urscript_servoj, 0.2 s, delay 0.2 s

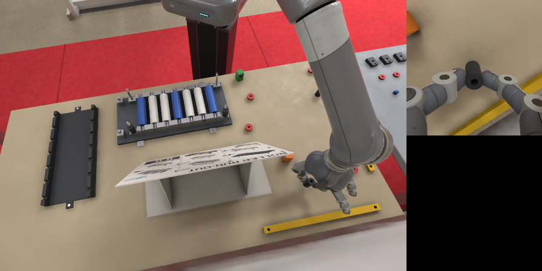R joints -56 70 -3 52 -12 64 -48, 487 615 910, 1 6 -100, 13 99 6, 14, tips 0 -20 175, 30 114 165, 0 17 177, -30 114 166. Torso joints 880. Base. Camera 778 403 1594, -38 -22 -90, -44 90 -3
servoj([-0.9794, 1.2224, -0.0602, 0.9058, -0.2009, 1.1222, -0.8409])
rq_move(231)
set_thumb([0.000, -0.020, 0.175])
set_index([0.030, 0.114, 0.165])
set_middle([0.000, 0.017, 0.177])
set_ring([-0.030, 0.114, 0.166])
set_torso([0.880])
set_base([0.000, 0.000, 0.0000])

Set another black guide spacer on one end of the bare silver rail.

servoj([-0.9888, 0.9359, -0.0844, 1.2918, -0.1418, 1.0093, -0.8489])
rq_move(254)
set_thumb([0.000, -0.006, 0.170])
set_index([0.030, 0.102, 0.173])
set_middle([0.000, -0.005, 0.168])
set_ring([-0.030, 0.106, 0.171])
set_base([0.000, 0.000, 0.0004])
